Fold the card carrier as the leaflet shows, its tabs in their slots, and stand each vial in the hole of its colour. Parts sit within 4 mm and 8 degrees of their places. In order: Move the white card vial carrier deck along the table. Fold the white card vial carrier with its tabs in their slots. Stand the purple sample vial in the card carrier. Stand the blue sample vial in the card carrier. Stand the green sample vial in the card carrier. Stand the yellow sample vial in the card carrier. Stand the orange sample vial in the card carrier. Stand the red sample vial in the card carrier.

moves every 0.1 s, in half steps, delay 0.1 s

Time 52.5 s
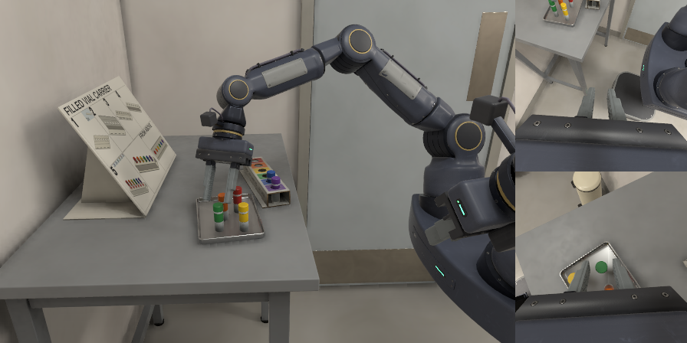C522 R476597437484587453406500534038e553525497 L555569359482574564596500527020e630498359

R503512500
hold
hold
hold
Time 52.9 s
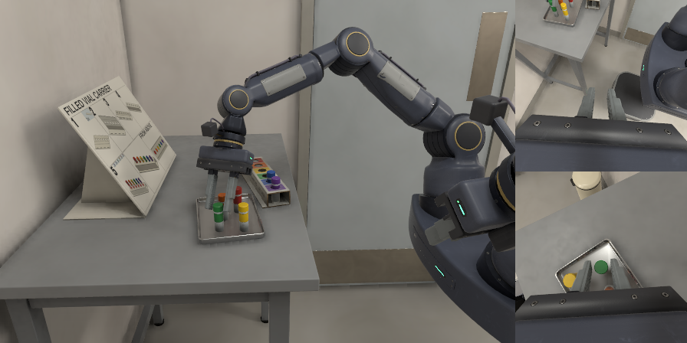C522 R476599437484587453406500534022e553526497 L556569359482574564596500527020e630498359

hold
R501498502
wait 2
R501456502500500500490
R503414503500502500490e517478501
R506394510501508502490
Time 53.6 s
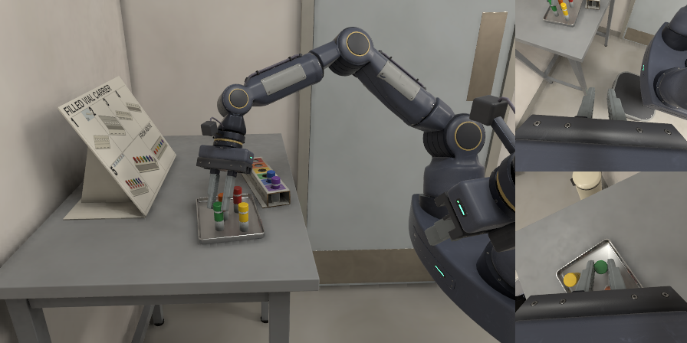C522 R476591437483587453406500534022e555523497 L555569359482574564596500527020e630498359

R512404524500516500500
R524432550500520500500
R537460577500520500500
R544486591500520500500
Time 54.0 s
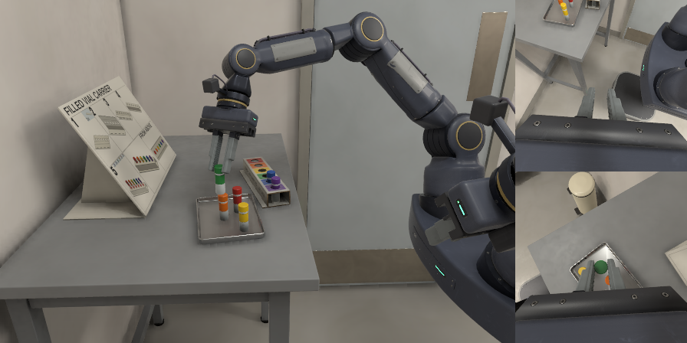C522 R479577444478587456410500544021e565514502 L556569359482574565596500527020e630498359

R546496597500520500500
R546502597500520500500
R546500597500520500500
R547500594500520500500
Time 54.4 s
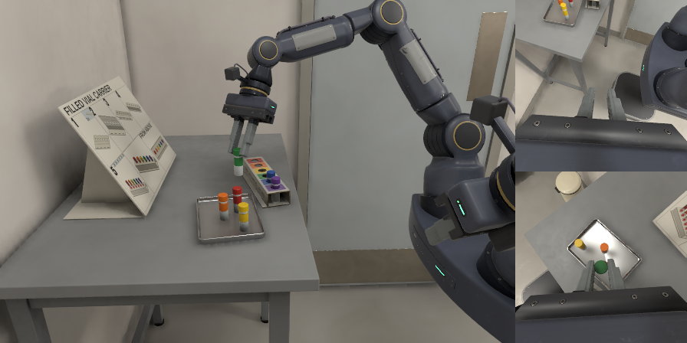C522 R488576464471587459418500557021e579507512 L556569359482574564596500527020e630498359

R546502597500520500500
R548506596500520500500
R543516590502518499500
R533544569500516497500
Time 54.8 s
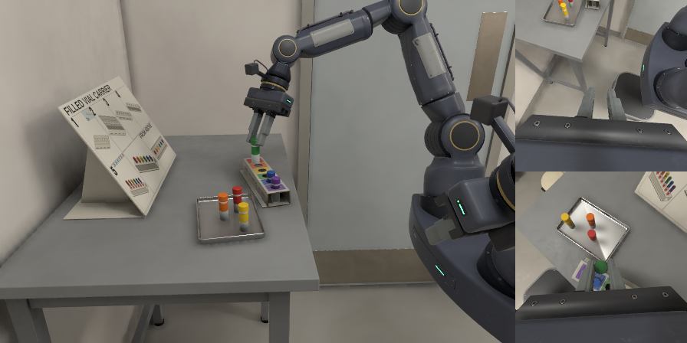C522 R499578486465587464428500569021e593502517 L556568359482574564596500527020e630498359

R523568549502514499500
R512550524500508500500
R507518508
hold
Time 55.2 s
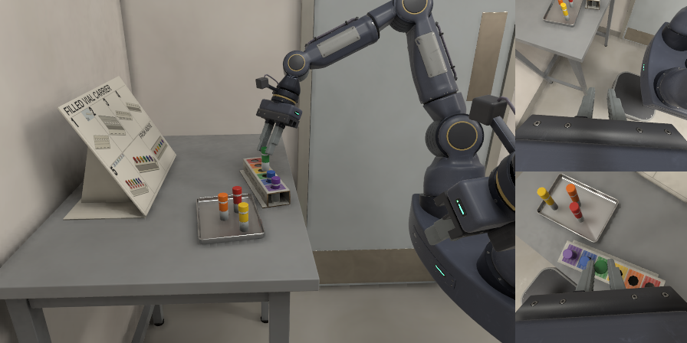C522 R501588492463587466433500574021e593503519 L555569359482574564596500527020e630498359

hold
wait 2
R502498499
hold
R500498500
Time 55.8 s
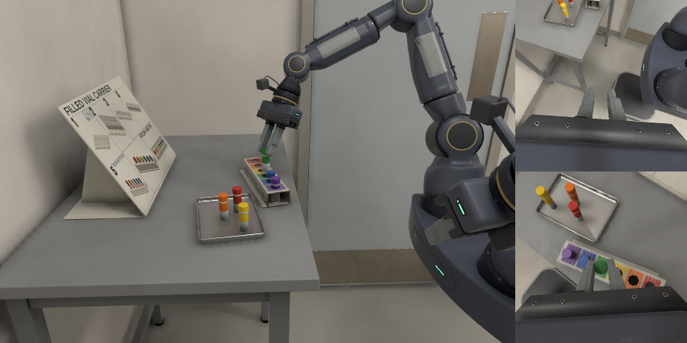C522 R501588492463587467433500574021e593503519 L555569359482574564596500527020e630498359

hold
hold
R503498500
R504502499
R506508500
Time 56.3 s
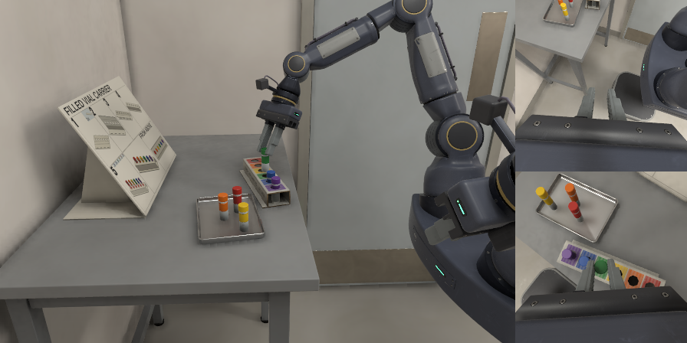C522 R501588492463587467433500574021e593503519 L555569359482574564596500527020e630498359

R506514500
R503518500
R503526500e489508509
R503534500
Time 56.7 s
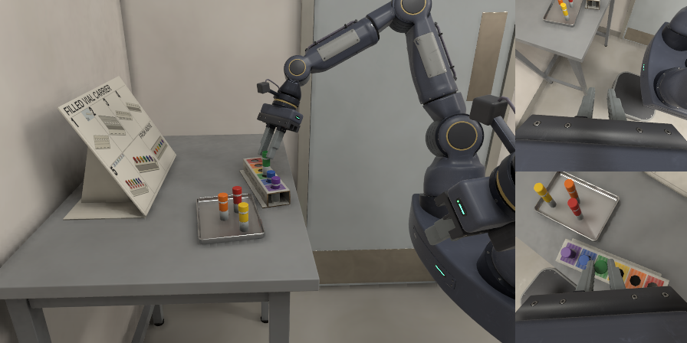C522 R502591492463587467433500574021e592504520 L556569359482574564596500527020e630498359

R503536500
R502532499
R503524500
R501514502
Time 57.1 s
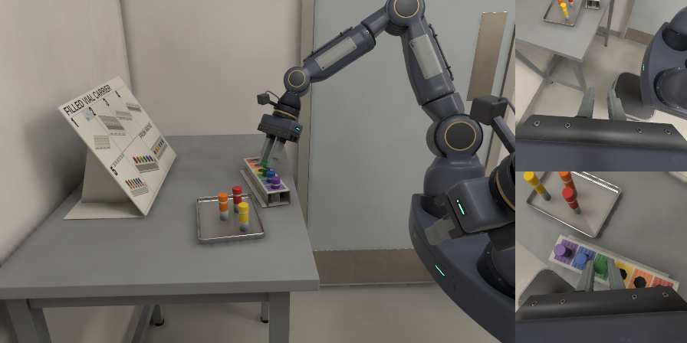C522 R502598492463587466433500574021e589505521 L555569359482574564596500527020e630498359

R501504502500500500514
R500500500500500500507
hold
hold
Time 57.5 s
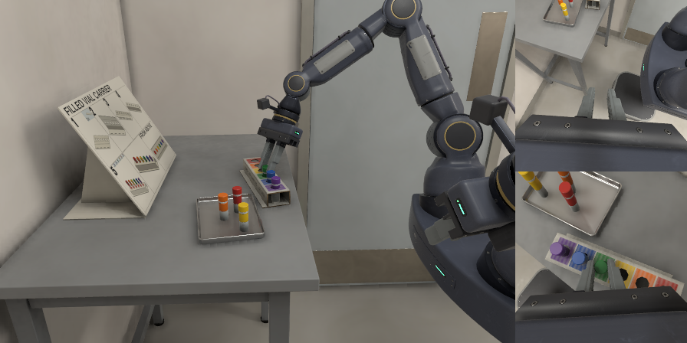C522 R502600492464587466433500574022e588506521 L556568359482574564596500527020e630498359

R503498500
hold
hold
hold
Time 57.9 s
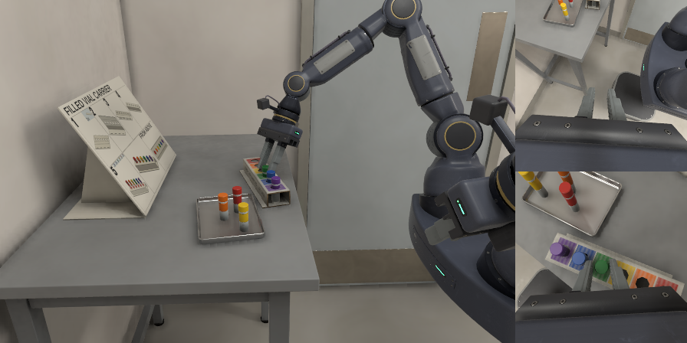C522 R502600492464587466433500574028e588506521 L556569359482574564596500527020e630498359

R500458494500498500500
R497424481500496500500
R491430450501486502500
R484468416500478500510
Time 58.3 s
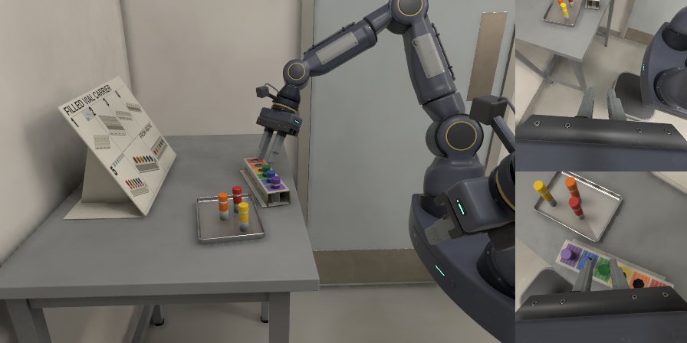C522 R501589487465587465429500571028e591504519 L556568359482574564596500527020e630498359

R478494400500472500500
R477504396500472500500
R479506399500472500500
R480506396500472500500e438526474
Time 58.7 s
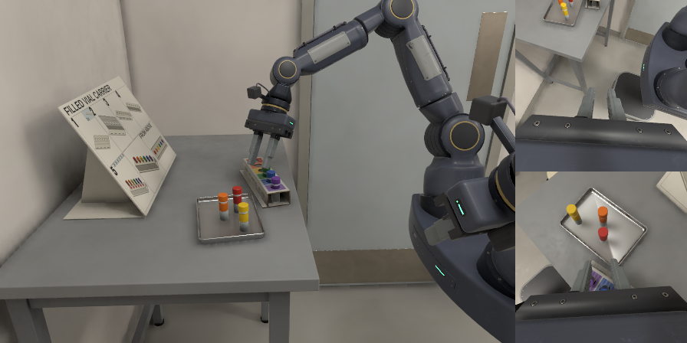C522 R496589466473587459417500555038e580507513 L555569359482574564596500527020e630498359

R479504399500472500500
R478506400500472500500
R478504400498472501500
R482504405498474501500
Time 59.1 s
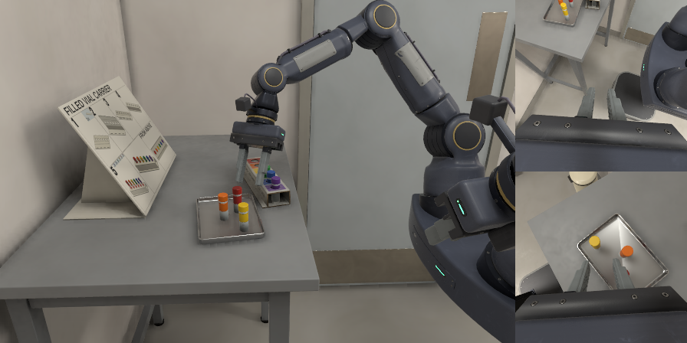C522 R491590444482587455407500537038e567513506 L555569359482574564596500527020e630498359

R491502440500484500500
R497500481
hold
R501498504498500501500
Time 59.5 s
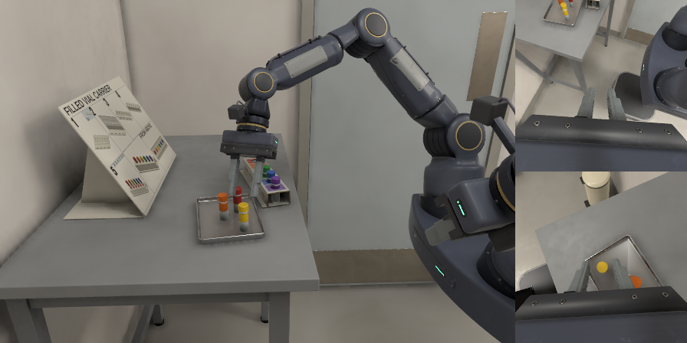C522 R489591436485587454405500530038e563516501 L556569359482574564596500527020e630498359

R501500502
hold
hold
R501510502
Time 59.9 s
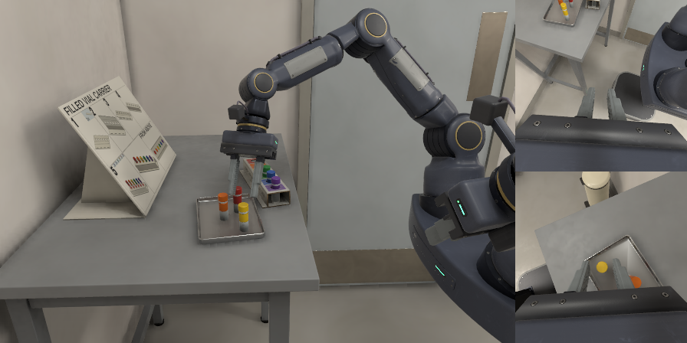C522 R489591436485587453405500530038e563516501 L556569359482574564596500527020e630498359

R501524502
R501536502
R501536502500500500481
R503526503
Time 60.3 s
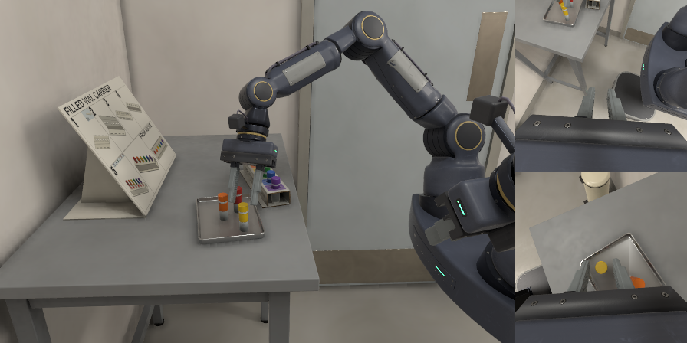C522 R489598436485587453405500530038e560518501 L555569359482574564596500527020e630498359

R501512502
R501504502
hold
hold
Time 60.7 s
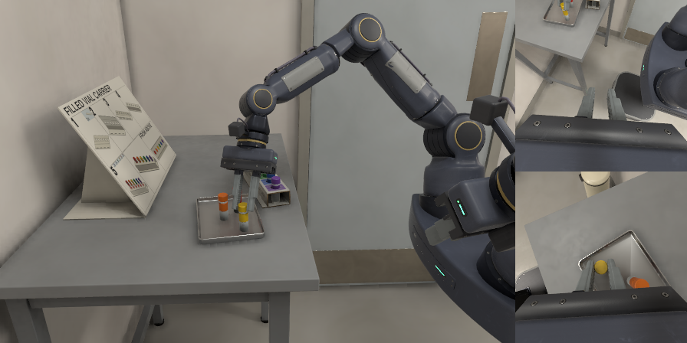C522 R489599436485587453405500530022e560518501 L556569359482574564596500527020e630498359

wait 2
R501454502500500500490
R503410503500502500490
R503388513498510501490
R506402532500520500500e544466512
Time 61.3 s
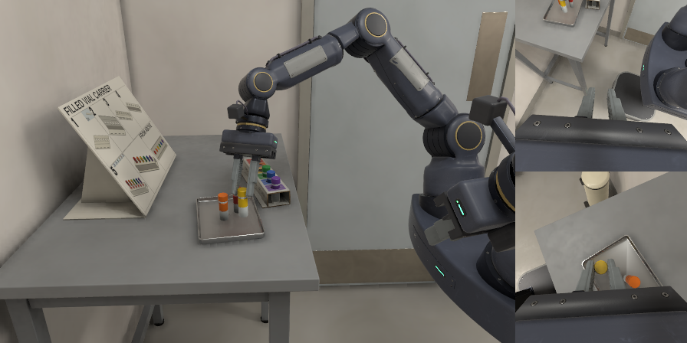C522 R489583439483587454406500535021e565514501 L556569359482574564596500527020e630498359

R511434562500524500500e549468529
R516466589500524500500e552472540
R517490606500524500500e553476544
R518498611500526500500
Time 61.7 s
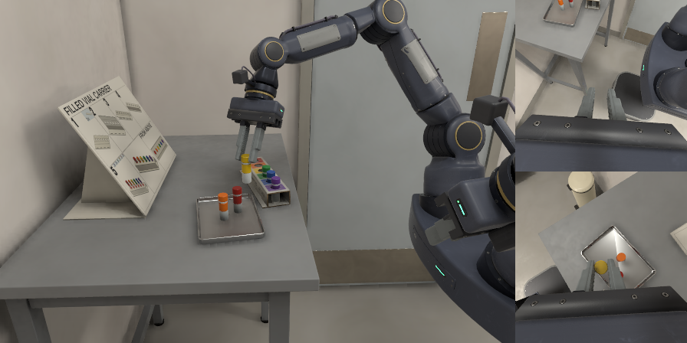C522 R492576454476587457413500549021e576507509 L556569359482574565596500527020e630498359

R519502608500526500500
R518502611500526500500
R520502612502524499500
R520500609502524499500
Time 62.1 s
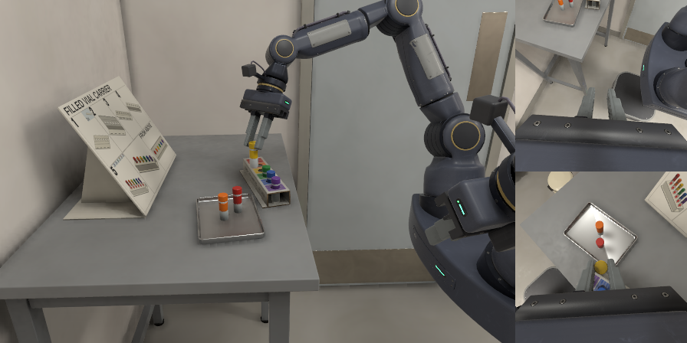C522 R495577477468587462424500564021e587504516 L556569359482574564596500527020e630498359

R519504608500524500500
R517514603500524500500
R513544583500520500500
R509568553500516500500
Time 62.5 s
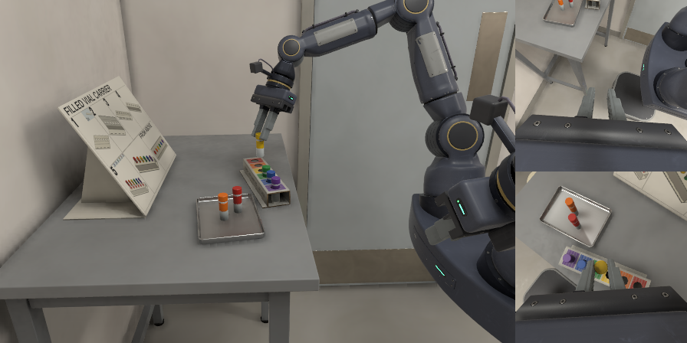C522 R498581498462587468435500576021e594503519 L556568359482574564596500527020e630498359

R506552526
R505520509
hold
hold
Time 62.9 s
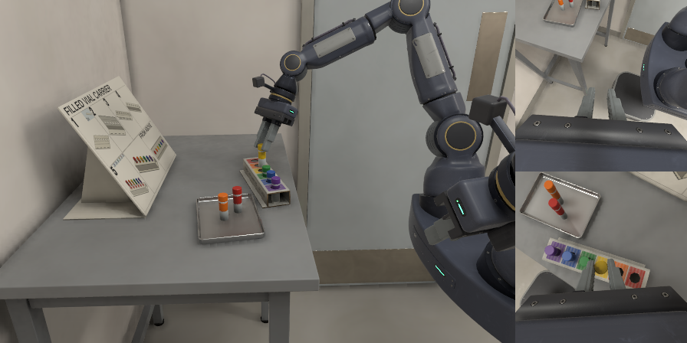C522 R499588501461587469438500579021e593503520 L556568359482574564596500527020e630498359

R503502500
R503510500
R503516500
R503522500
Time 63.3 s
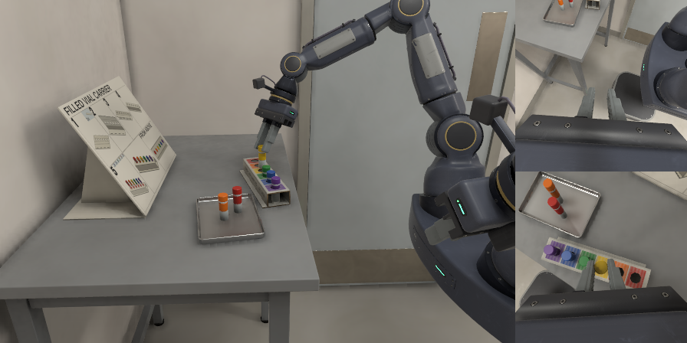C522 R499590501461587469438500579021e592504520 L556569359482574564596500527020e630498359

R503530500
R503538500
R503534500
R503528500
